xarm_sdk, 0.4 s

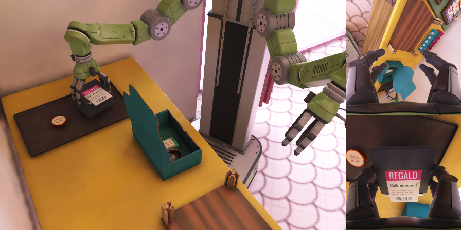R 455 -360 94, 0 1 -100, -97 23 0, 114, tips 18 -65 148, 18 65 148, -18 65 148, -18 -65 148. L 450 395 252, 52 -29 -81, 85 8 52, 80, tips 18 48 147, 18 -47 147, -18 -47 147, -18 47 147. Base. Camera 1124 437 922, -61 -39 -69, -53 85 0
right.set_servo_cartesian([454.6, -360.5, 94.2, 179.7, 0.4, -103.2])
right.set_gripper_position(766)
right.move_thumb(18.0, -65.1, 147.9)
right.move_index(18.4, 64.6, 148.1)
right.move_middle(-18.4, 64.7, 148.3)
right.move_ring(-18.4, -64.6, 148.0)
left.set_servo_cartesian([449.7, 394.8, 251.7, 147.4, 16.7, 85.1])
left.set_gripper_position(536)
left.move_thumb(18.4, 48.2, 147.1)
left.move_index(18.4, -47.4, 146.6)
left.move_middle(-18.4, -47.4, 146.6)
left.move_ring(-18.4, 47.4, 146.6)
base.move(0.0, 0.0, 0.0)

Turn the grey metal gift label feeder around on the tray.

right.set_servo_cartesian([447.6, -357.9, 99.2, 180.0, 0.1, -85.4])
right.set_gripper_position(666)
right.move_thumb(18.0, -34.4, 150.1)
right.move_index(18.4, 18.0, 148.2)
right.move_middle(-18.4, 18.2, 148.6)
right.move_ring(-18.4, -17.8, 148.0)
left.set_servo_cartesian([448.7, 395.4, 251.8, 147.3, 16.8, 85.1])
left.set_gripper_position(537)
left.move_thumb(18.4, 48.6, 147.0)
left.move_index(18.4, -47.5, 146.7)
left.move_middle(-18.4, -47.5, 146.7)
left.move_ring(-18.4, 47.5, 146.7)
